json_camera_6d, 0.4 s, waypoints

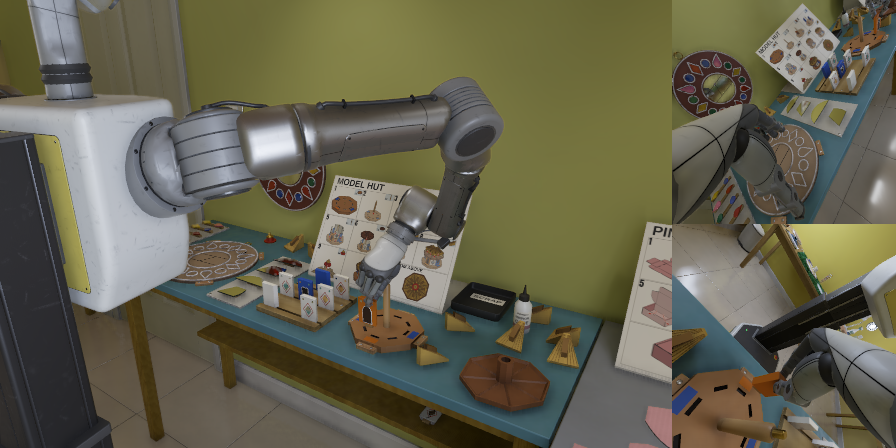R 80 169 1119, -25 82 51, -59 28 -76, 0, tips 17 42 134, 17 62 135, 7 48 68, -11 47 60. L -497 -25 1399, 3 94 33, -91 17 -39, 104, tips 9 10 133, 25 -112 135, 6 -113 135, -11 -113 131. Base. Camera 650, -3 -94 -33
{"right": {"position": [0.080, 0.169, 1.119], "rotation": [0.768, 0.488, -0.415, -0.589, 0.285, -0.756], "gripper": 0.000, "thumb": [0.017, 0.042, 0.134], "index": [0.017, 0.062, 0.135], "middle": [0.007, 0.048, 0.068], "ring": [-0.011, 0.047, 0.060]}, "left": {"position": [-0.497, -0.025, 1.399], "rotation": [0.420, 0.290, -0.860, -0.907, 0.170, -0.385], "gripper": 0.104, "thumb": [0.009, 0.010, 0.133], "index": [0.025, -0.112, 0.135], "middle": [0.006, -0.113, 0.135], "ring": [-0.011, -0.113, 0.131]}, "base": [0.000, 0.000, 0.000]}

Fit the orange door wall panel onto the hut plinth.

{"right": {"position": [0.089, 0.190, 1.121], "rotation": [0.765, 0.490, -0.417, -0.596, 0.294, -0.747], "gripper": 0.000, "thumb": [0.021, 0.076, 0.116], "index": [0.025, 0.028, 0.116], "middle": [0.007, 0.048, 0.068], "ring": [-0.011, 0.045, 0.060]}, "left": {"position": [-0.497, -0.025, 1.400], "rotation": [0.420, 0.290, -0.860, -0.907, 0.169, -0.386], "gripper": 0.104, "thumb": [0.009, 0.010, 0.133], "index": [0.025, -0.112, 0.135], "middle": [0.006, -0.113, 0.135], "ring": [-0.011, -0.113, 0.131]}, "base": [0.000, 0.000, 0.000]}
